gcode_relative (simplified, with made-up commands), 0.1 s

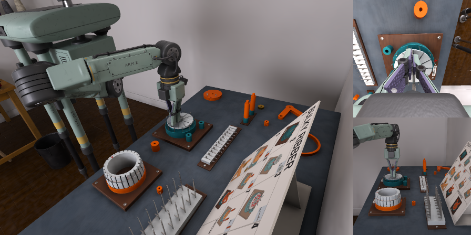R 552 36 84, 0 -6 -100, -100 3 0, 1. Base. Camera 983 -438 516, -55 62 -55, 79 60 -11

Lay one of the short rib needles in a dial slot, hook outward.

G91 G1 X-0.1 Y-0.4 Z0.4 A0.0 B0.0 C0.0 S0.0
